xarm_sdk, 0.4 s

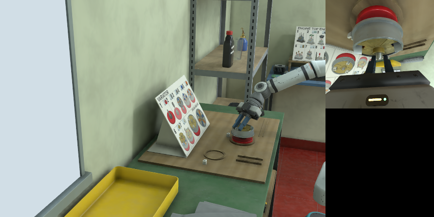R 528 310 96, 26 71 -66, -94 34 0, 22. Base. Camera -25 1949 799, 48 -81 -34, -86 -51 0
arm.set_servo_cartesian([528.1, 309.8, 95.8, -179.9, 48.8, -109.9])
arm.set_gripper_position(171)
base.move(0.0, 0.0, 0.0)

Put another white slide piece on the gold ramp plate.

arm.set_servo_cartesian([527.1, 305.1, 124.8, -176.5, 47.4, -105.4])
